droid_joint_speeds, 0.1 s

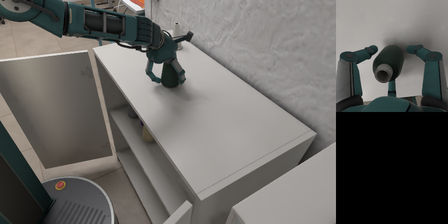R joints -45 21 49 60 -31 91, 408 399 840, 22 26 -94, -4 -96 -28, 76, tips 0 -46 153, 40 23 152, -40 23 152. Torso joints 835. Camera 570 -262 1287, -19 72 -67, 97 26 1

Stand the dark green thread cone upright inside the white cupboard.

[0.00, -0.03, 0.05, -0.03, -0.01, 0.03, 0.52, 0.000, 0.053, 0.000, -0.044, -0.021, 0.000, 0.036, -0.022, -0.001, 0.000]
